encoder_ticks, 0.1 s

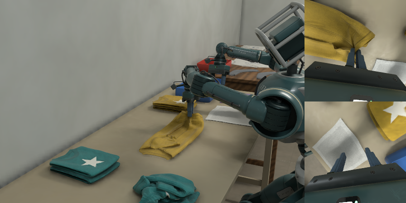R joints 116 74 -106 88 -66 96 -51, 434 -411 132, -1 31 -95, 92 -38 -13, 60. L joints 100 -14 -100 54 106 -86 66, 480 -129 63, -1 0 -100, 0 -100 0, 7. Torso joints 242. Base. Camera -97 1527 676, 41 -86 -30, -90 -43 0
3370,2894,844,3048,1298,3138,1468,60,3191,1892,906,2658,3260,1069,2796,7,242,0,0,2048

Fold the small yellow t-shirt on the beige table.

3362,2891,843,3050,1317,3120,1554,60,3213,1932,918,2700,3276,1064,2798,7,245,0,0,2048
